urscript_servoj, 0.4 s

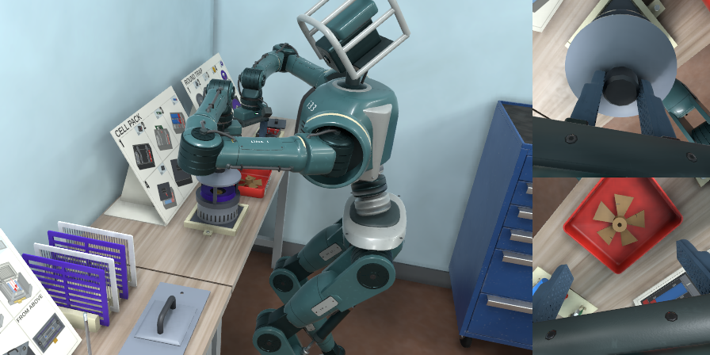R joints 98 45 -90 131 98 -90 117, 321 -133 147, 0 1 -100, 51 86 0, 110. L joints 97 35 -84 120 100 -96 -154, 355 96 175, -1 0 -100, -86 -51 0, 35. Torso joints 323. Base. Camera 13 1313 807, 15 -87 -47, -98 -20 7
servoj([1.7153, 0.7785, -1.5790, 2.2819, 1.7148, -1.5690, 2.0380]) # right
rq_move(0) # right
servoj([1.6884, 0.6118, -1.4736, 2.0917, 1.7438, -1.6699, -2.6810]) # left
rq_move(174) # left
set_torso([0.323])
set_base([0.000, 0.000, 0.0000])

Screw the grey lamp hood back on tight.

servoj([1.6883, 0.6125, -1.4734, 2.0898, 1.7434, -1.6708, -2.6923]) # left
rq_move(151) # left
